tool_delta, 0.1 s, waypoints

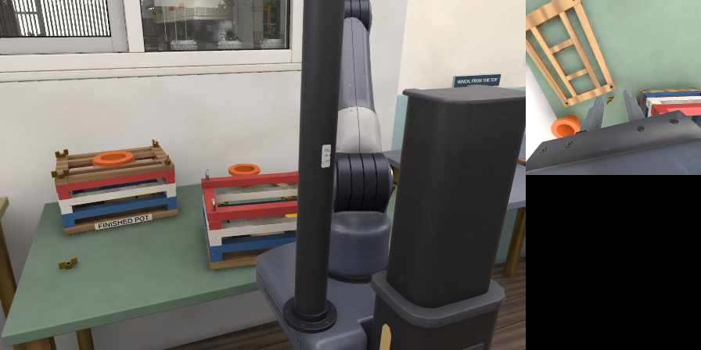R 187 338 1245, 0 100 -1, 44 -1 -90, 38. Base. Camera 549, 0 34 94, 100 0 0

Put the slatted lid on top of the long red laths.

R571446519501500494500 B500499500
